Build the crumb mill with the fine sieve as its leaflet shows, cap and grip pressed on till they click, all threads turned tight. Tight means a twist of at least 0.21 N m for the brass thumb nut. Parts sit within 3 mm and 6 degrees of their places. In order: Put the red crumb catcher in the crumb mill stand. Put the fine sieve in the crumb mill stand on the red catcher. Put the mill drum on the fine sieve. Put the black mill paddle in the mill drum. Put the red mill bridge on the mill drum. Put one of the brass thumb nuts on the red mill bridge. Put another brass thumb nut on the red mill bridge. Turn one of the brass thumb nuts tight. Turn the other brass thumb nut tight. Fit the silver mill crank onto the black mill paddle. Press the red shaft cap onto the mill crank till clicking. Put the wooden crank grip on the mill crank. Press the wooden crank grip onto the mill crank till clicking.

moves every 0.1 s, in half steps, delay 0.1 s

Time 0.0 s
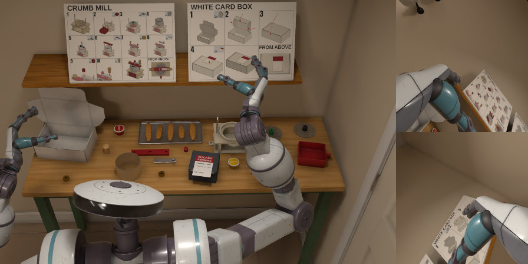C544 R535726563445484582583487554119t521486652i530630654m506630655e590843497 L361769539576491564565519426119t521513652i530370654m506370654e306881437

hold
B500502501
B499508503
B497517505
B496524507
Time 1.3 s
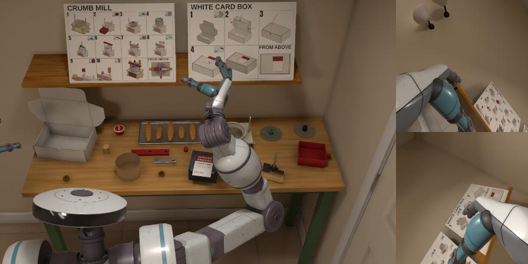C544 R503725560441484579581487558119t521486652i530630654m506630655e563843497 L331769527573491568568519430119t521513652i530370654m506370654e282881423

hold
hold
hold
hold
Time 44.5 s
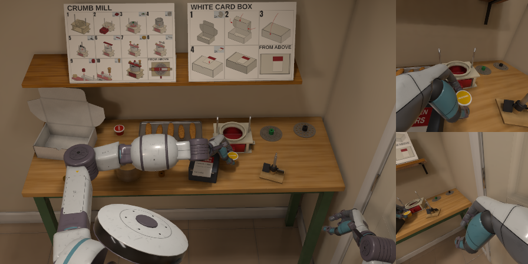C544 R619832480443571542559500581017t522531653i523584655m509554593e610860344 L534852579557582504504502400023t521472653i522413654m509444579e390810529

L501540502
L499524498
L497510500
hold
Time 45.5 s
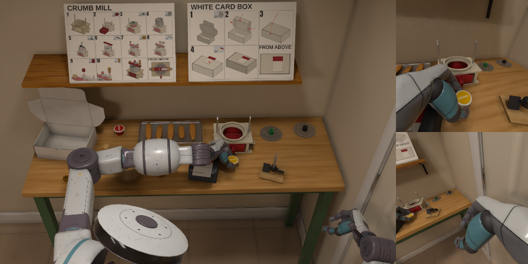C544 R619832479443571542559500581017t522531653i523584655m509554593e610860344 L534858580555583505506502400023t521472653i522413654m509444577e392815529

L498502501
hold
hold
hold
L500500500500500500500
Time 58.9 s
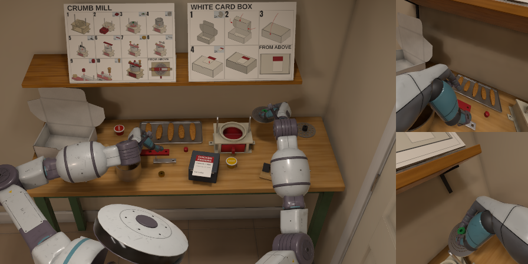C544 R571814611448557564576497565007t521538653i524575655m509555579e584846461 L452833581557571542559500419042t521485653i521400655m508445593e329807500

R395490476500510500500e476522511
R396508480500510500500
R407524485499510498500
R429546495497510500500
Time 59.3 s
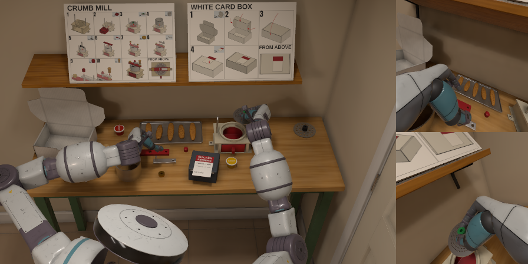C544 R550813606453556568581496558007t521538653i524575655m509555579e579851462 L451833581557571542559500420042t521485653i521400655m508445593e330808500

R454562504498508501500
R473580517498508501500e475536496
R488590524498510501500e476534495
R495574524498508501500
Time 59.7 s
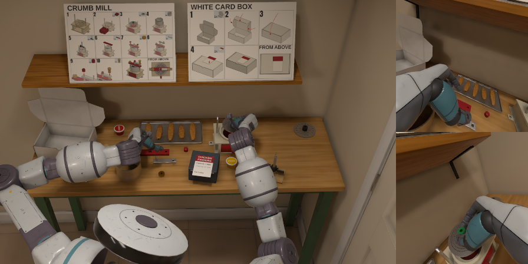C544 R541828608458557571585497552007t521538653i524575655m509555579e572859462 L452833581557571542559500420042t521485653i521400655m508445593e330808500

R497552517500506500500
R502524509
R501508502
hold
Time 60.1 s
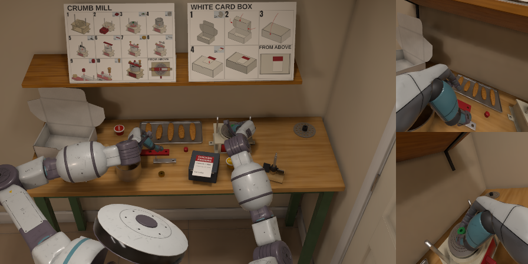C544 R541838611461557572587498549007t521538653i524575655m509555579e569864462 L452833582557571542559500420042t521485653i521400655m508445593e330808500

hold
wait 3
R500502500498500501500
R498504501498500504500
R498508501
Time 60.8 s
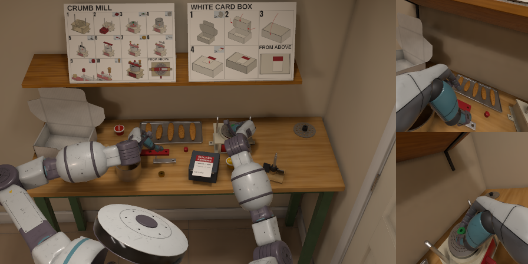C544 R541838611461557572587498549007t521538653i524575655m509555579e568864462 L452833581557571542559500420042t521485653i521400655m508445593e330808500

R500510500498500501500
R500510500
R500508500
R500508500
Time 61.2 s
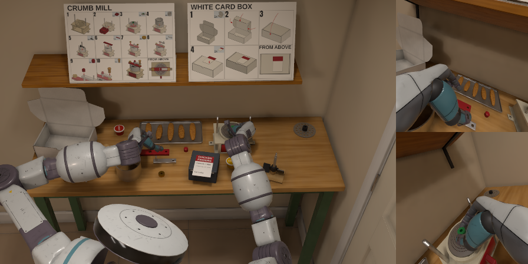C544 R541840612460557571587500549007t521538653i524575655m509555579e568865462 L452833581557571542559500420042t521485653i521400655m508445593e330808500

R500508500
R500510500
R502510499t504516495m500501499
R502508499
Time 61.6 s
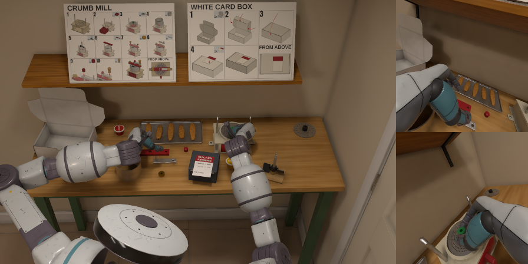C544 R541842612460557571587500549007t521538653i524575655m509555579e568866461 L452833581557571542559500420042t521485653i521400655m508445593e330808500

R500500500
hold
hold
hold
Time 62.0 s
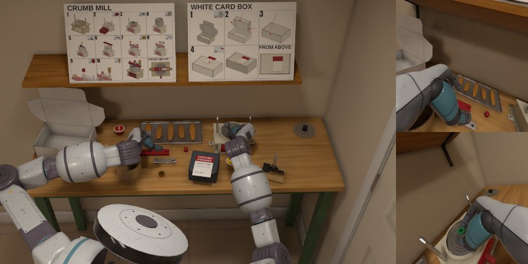C544 R541842612460557571587500549008t522538653i524575655m509556578e568866461 L452833581557571542559500420042t521485653i521400655m508445593e330808500

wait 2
Rt502515496i502486496
Rt501507498i501494498
Rt500499500i500501500
hold
Rt500499500
Ri500501500
Rt501498500i500501500
Rt501494500i499507500m500500502
Rt500490500i498511500
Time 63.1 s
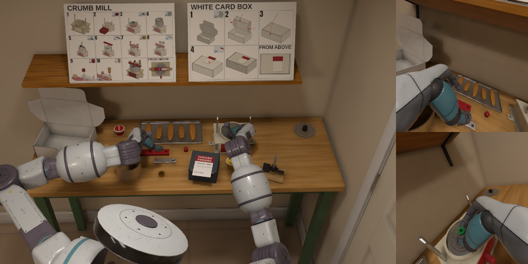C544 R541842612460557571587500549012t522535653i524578655m509556578e568866461 L452833581557571542559500420042t521485653i521400655m508445593e330808500

Rt499492500m500498509
Rt499496500i499506500m500499510
Rm500498509
Rm499500506
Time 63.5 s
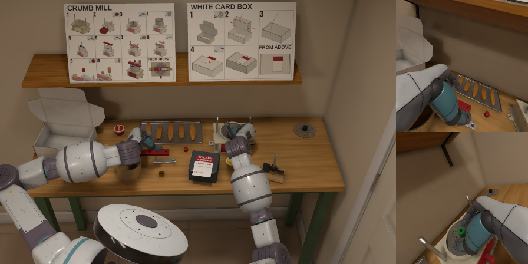C544 R541842612460557571587500549025t522526653i522589655m509554588e568866461 L452833581557571542559500420042t521485653i521400655m508445593e330808500

hold
Rm500501503
hold
hold
R506484488 L480502490498502504500t500502500i500497500
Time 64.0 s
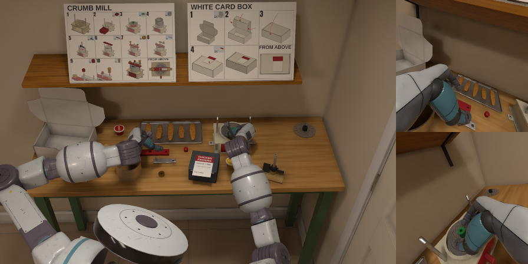C544 R541842612460557571587500549025t522526653i522589655m509554593e568866461 L452833581557571542559500420042t521485653i521400655m508445593e330808500

R514468475 L457504479496502508500t500505500i500494500
R517462463 L432506468494504509500t500509500i500491500
R517470453500498500500 L414508461492506513500t500511500i500489500
R516484431499494498500e547510456 L406514457491506514500t500512500i500489500
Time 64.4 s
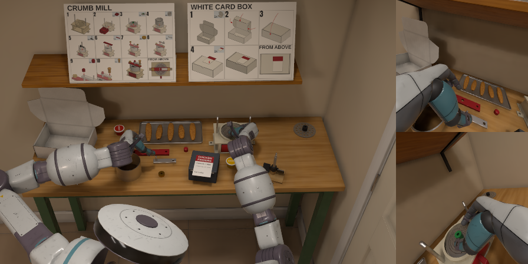C544 R544836606460557572587500549025t522526653i522589655m509554593e571866459 L440835576554575538557501418051t521491653i521393655m508445593e323807494

R517498408496488498500e560516436 L413516460491506514500t500512500i500489500
R518514397495486496500e562522422 L433518467493504510500t500511500i500489500
R517524395495486496500e559524414 L455518479494502509500t501511499i501489499
R517530395495484496500e558522410 L477514492496502505500t501510499i501491498
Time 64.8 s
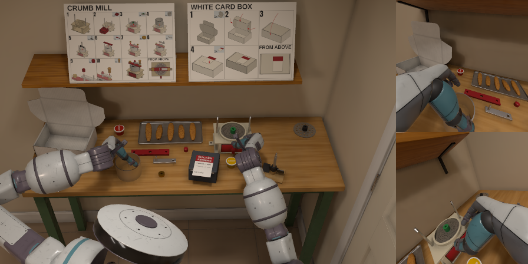C544 R547837585456560567583499555025t522526653i522589655m509554593e582869446 L423838568548582532555501416074t521505653i521378655m508445593e310805478

R517534398495482496500e559516404
R518536397493482498500e558510400
R520536396493484498500e554504395
R520536396495484496500e554500391 L499498498
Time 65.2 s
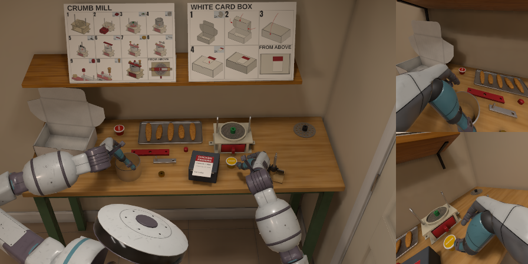C544 R550844562451563560577498564025t522526653i522589655m509554593e594874426 L422839567547583531554501416084t522513652i522373654m508445593e308805475

R519536399495482496500e553492386
R519538399493482498500e550484383 L500500500
R522538399494482499500e548474380
R522538399496482498500e546464374
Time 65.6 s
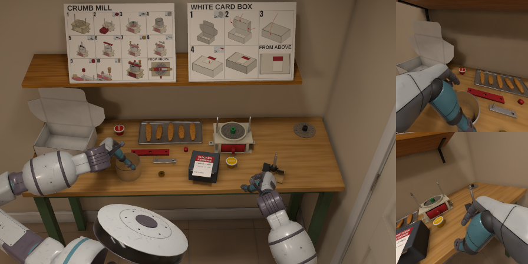C544 R554852540446566552569498573025t522526653i522589655m509554593e605872401 L421839567547582531554501416084t522514652i522373654m508445593e308805475

R521538397495484496500e543452373
R519538399495484496500e539440374
R520538406494484499500e535430379
R517530425494486499500e528432407
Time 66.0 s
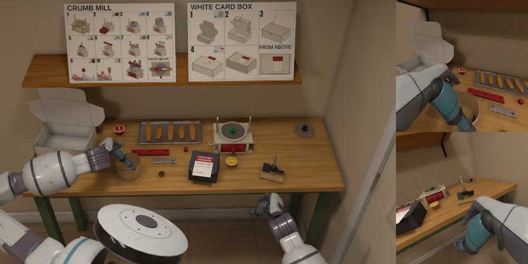C544 R558861517443569544560499580025t522526653i522589655m509554593e614863374 L421839567547582531554501416084t522514652i522373654m508445593e308805475

R512520449497490500500e520444436
R505512474
hold
hold
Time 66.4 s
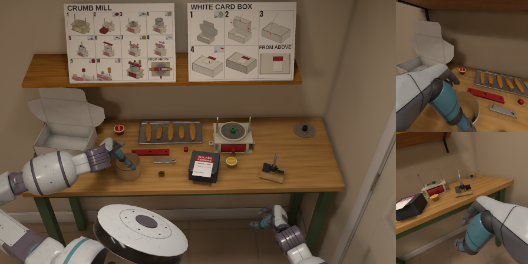C544 R560865508441570539555500583025t522526653i522589655m509554593e618852358 L421839567547583531554501416084t522514652i522373654m508445593e308805475

hold
hold
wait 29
L500502500
L495512494500500503500
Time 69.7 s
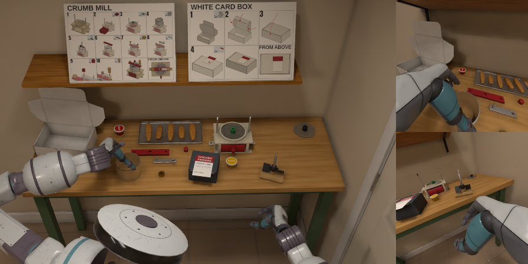C544 R560865508441570539555500584025t522526653i522589655m509554593e618852358 L421839567547583531554501416084t522514652i522373654m508445593e308805475

L493526490498500504500
L499532496
L508534504
L512534506
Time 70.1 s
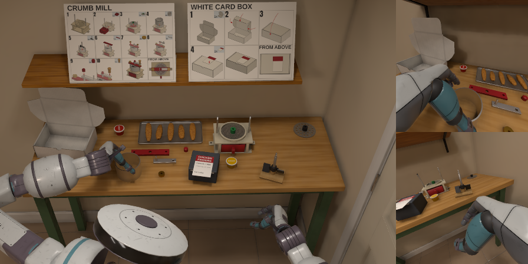C544 R560864508441570539555500584025t522526653i522589655m509554593e618852358 L421845566546584531554501416084t522514652i522373654m508445593e308806475

L510526507
L507516502
hold
hold
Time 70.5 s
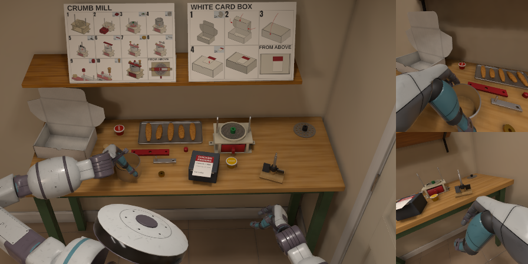C544 R560865508441570539555500584025t522526653i522589655m509554593e618852358 L423850567545584530554501416084t522514652i522373654m508445593e310807477

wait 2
Lt500492502i500503501
Lt500490502i500505501
hold
Lt500495500i500499500
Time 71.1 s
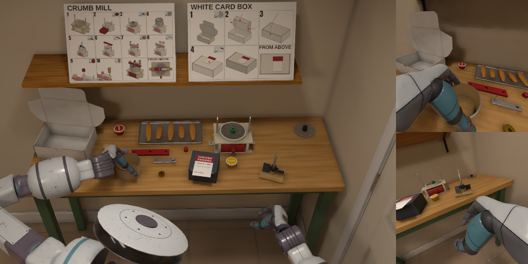C544 R560865508441570539555500584025t522526653i522589655m509554593e618852358 L423850567545584530554501416077t522508653i522376655m508445593e310807477

Lt500497500
Lt500495501i500508502m500500499
Lt500485502i500520503m500501496
Lt500475502i501530503
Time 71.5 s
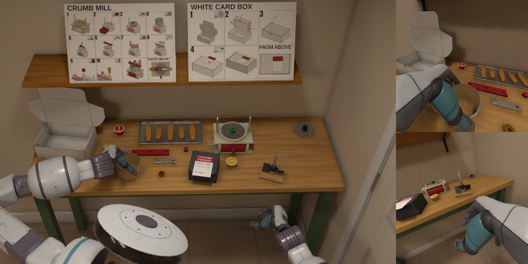C544 R560865508441570539555500584025t522526653i522589655m509554593e618852358 L423850567545584531554501416071t522503654i522378655m508445592e310807477

Lt500473502i501526502m501500496
L500500500t500472502m501500496
Lt500472501m500500496
Lm500500496
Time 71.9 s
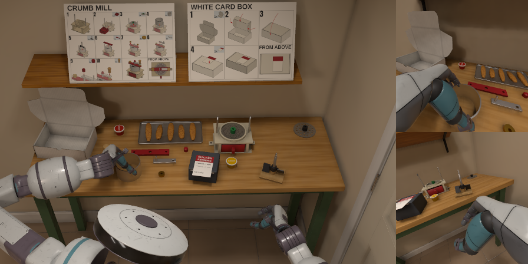C544 R560865508441570539555500584025t522526653i522589655m509554593e618852358 L423850567546584530554501416068t522502654i522383656m509446587e310807477

Lm500500496
L500494500t500474501m500500496
L500482500
L507466502t501473501m500499497
